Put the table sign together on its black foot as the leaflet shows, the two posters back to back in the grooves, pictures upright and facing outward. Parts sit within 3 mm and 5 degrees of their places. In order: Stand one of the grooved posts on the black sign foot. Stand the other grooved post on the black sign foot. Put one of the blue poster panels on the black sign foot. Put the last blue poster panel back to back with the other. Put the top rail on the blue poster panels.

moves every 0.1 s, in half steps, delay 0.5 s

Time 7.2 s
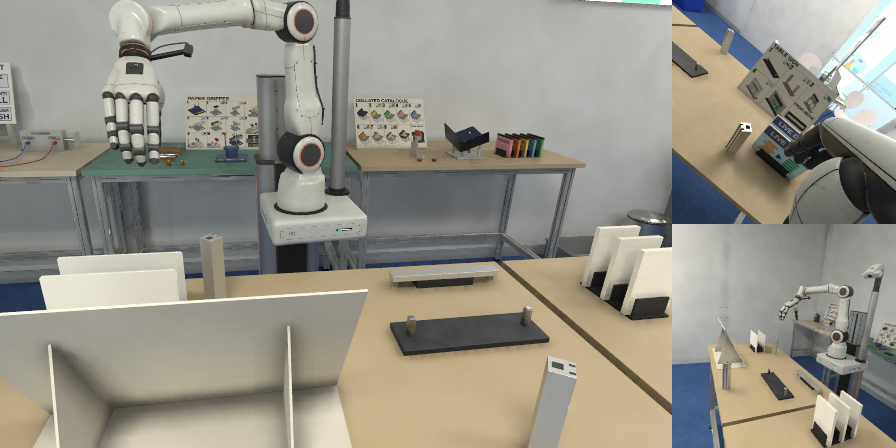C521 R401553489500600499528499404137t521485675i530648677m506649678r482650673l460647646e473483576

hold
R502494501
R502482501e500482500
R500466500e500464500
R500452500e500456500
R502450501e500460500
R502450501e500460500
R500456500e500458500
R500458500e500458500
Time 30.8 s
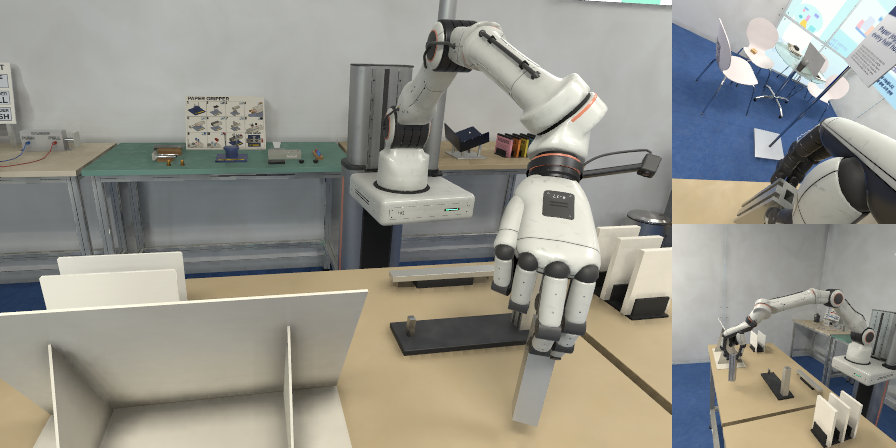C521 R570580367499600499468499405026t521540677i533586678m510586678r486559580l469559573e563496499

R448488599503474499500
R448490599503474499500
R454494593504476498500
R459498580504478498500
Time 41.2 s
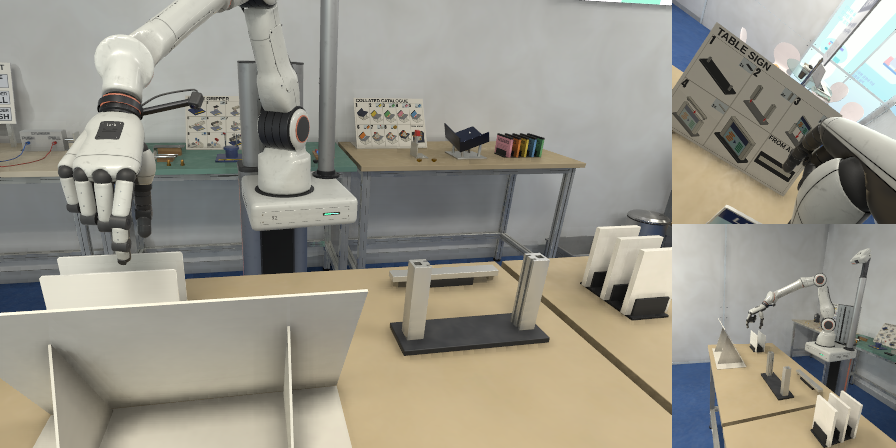C521 R421571406501600495511495401051t521517677i522617678m508561606r486557594l469556584e453466526

Rt500504500
Rt500500499i500498500
Rt501507498i501491498m500501498r500500498l501500499
Rt500501500i500498500m500501500r499500500l501499500
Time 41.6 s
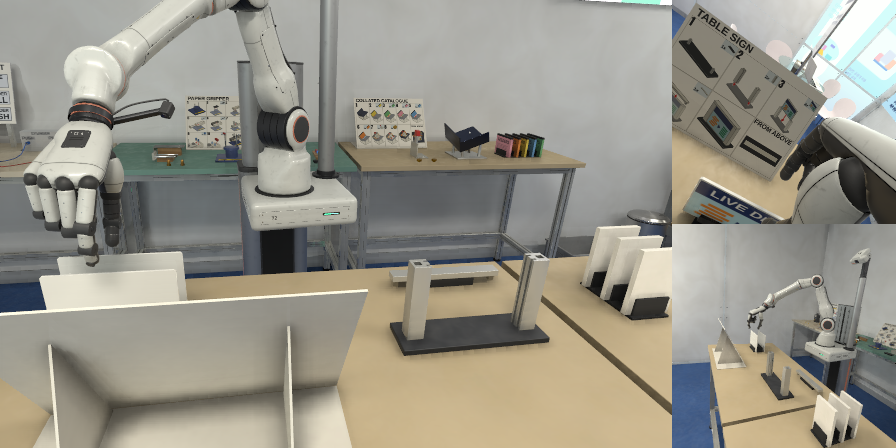C521 R409575407501600493509493401033t521528677i522603678m508561605r486557594l469556584e448468523

Rt500505500i500494499m500501500r500500499l501500499
R503498502t500512498i501488497m500500496r500501496l500500497
Rt500499500i500501500m500500501r500500501l500500501
Rt500495501i499506501r500500502
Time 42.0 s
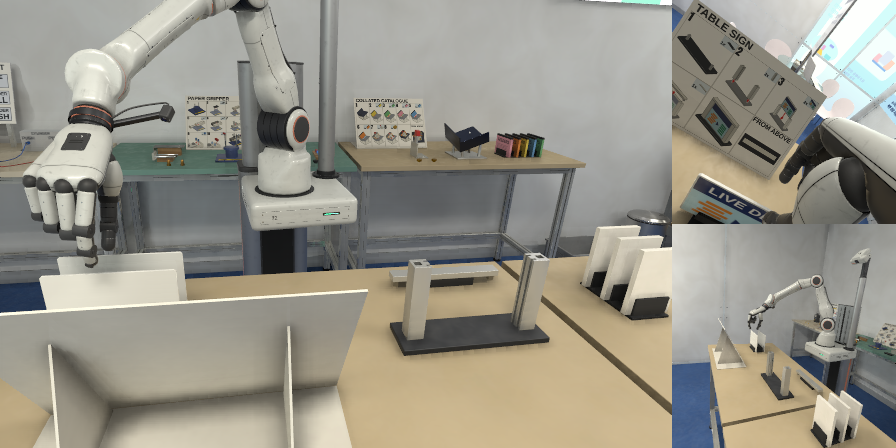C521 R409576407501600493509493401025t521534677i521599678m508561605r486557594l469556584e448468523

hold
hold
R504516505t500505500i500497500
R508534507501500498500
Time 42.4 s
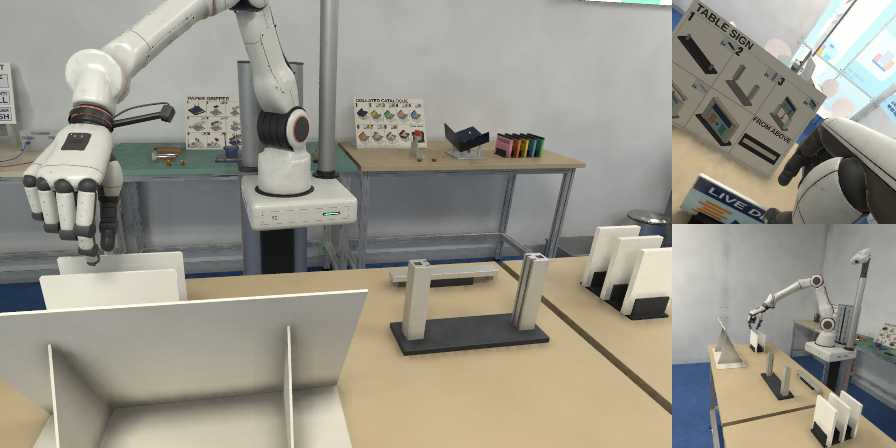C521 R409576407500600493509493401015t521541676i522591677m509562603r486557592l470556583e448468523

R508550507t500506500
R504552505t500504500i500496500
R502544504t500503500
R502532504t500503500i500496500
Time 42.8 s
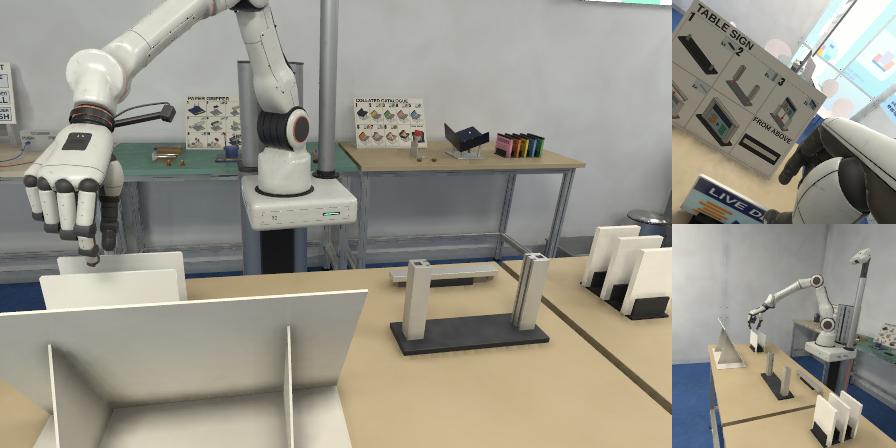C521 R409576407500600493509493401022t521536676i522597678m509562605r486557594l470555585e448468524

R502516501t500503500i500496500
Rt500504500i500496500
Rt500504500i500496500
Rt500504500i500496500
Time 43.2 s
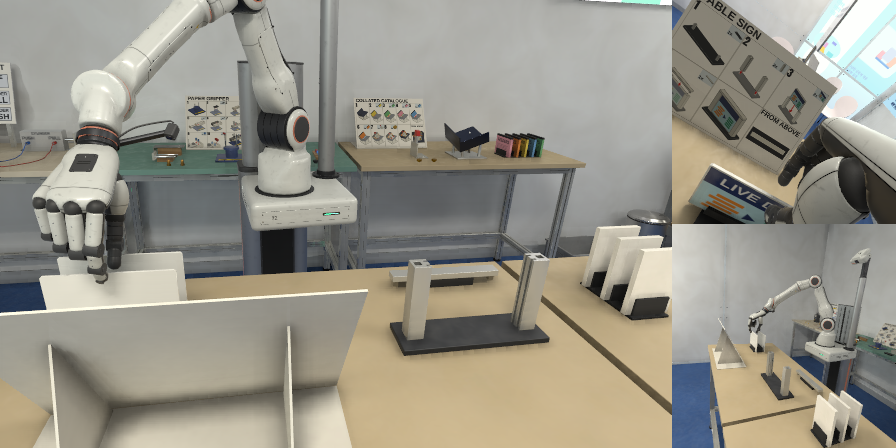C521 R410586408501600493509493401014t522543676i522594678m509562605r486557594l470555585e447469520

R501498503t500504500i500496500
Rt499504500i500496500
Rt499504500i500495500
Rt499504500i500495500
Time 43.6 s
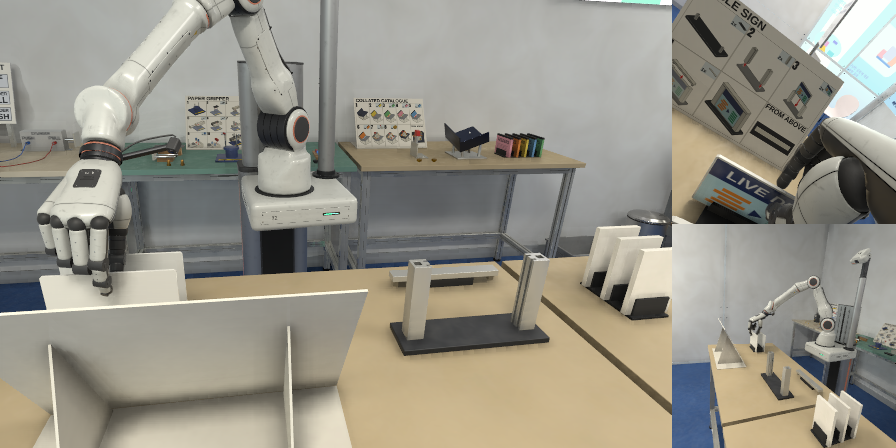C521 R410590408501600493508493401008t522547676i522589678m509562605r486557594l470555585e445471518

Rt500504500i500495500
Rt500504500i500495500
Rt500504500i500495500
Rt501506498i501493498r500500499l500500499
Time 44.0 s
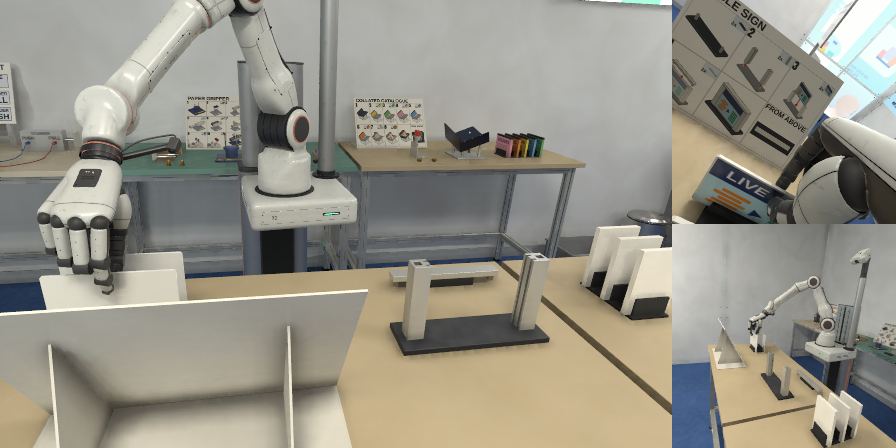C521 R410590408501600493508493401000t522551677i523584678m509562605r486557594l470555585e445471518

Rt503521492i504479491m500500496r500500496l501501497
Rt504534484i506467483l501501496
Rt504537482i507464481m500500495r500500496l501501496
Rt505537483i507463481m500500495r500500496l501501496
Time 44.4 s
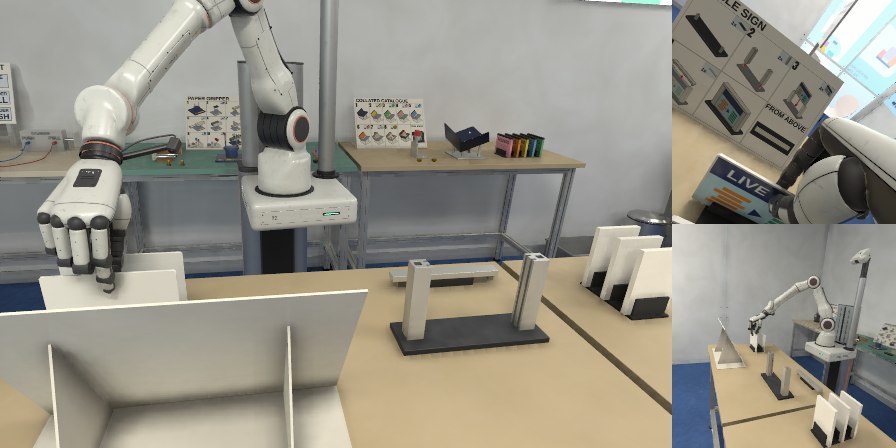C521 R410590408501600493508493401000t521556677i523579679m509562605r486557594l470555585e445470518

R501494503t504536483r500500496
R501476503m500500496r500501496l500501497
R502452501m500500496r500501496l500501497
R509428501
